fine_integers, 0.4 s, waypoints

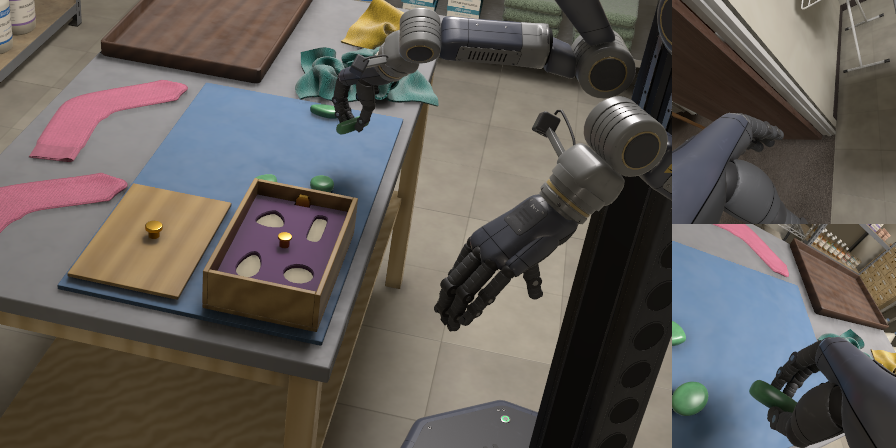R 265 -359 113, 0 -1 -100, 33 -94 0, 15, tips 15 33 124, 24 63 125, 7 63 125, -10 43 56, -22 42 51. L 397 334 284, 0 0 -100, -100 0 0, 96, tips 15 12 123, 21 -106 124, 4 -106 125, -13 -107 122, -28 -104 102. Base. Camera 961 1121 1025, -34 -75 -57, -93 36 8
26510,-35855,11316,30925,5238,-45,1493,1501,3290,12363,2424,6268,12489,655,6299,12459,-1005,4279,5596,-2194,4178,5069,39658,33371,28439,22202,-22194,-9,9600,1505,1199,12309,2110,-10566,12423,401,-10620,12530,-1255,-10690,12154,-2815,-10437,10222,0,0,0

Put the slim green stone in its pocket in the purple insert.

34624,-23856,12152,29522,10654,26,30,1665,4742,11872,2279,5419,12222,610,5552,12178,-1012,4331,5573,-2160,4192,5043,39681,33368,28434,22208,-22201,-4,9600,1505,1199,12309,2111,-10566,12423,401,-10620,12530,-1255,-10690,12154,-2815,-10437,10222,5,2,0
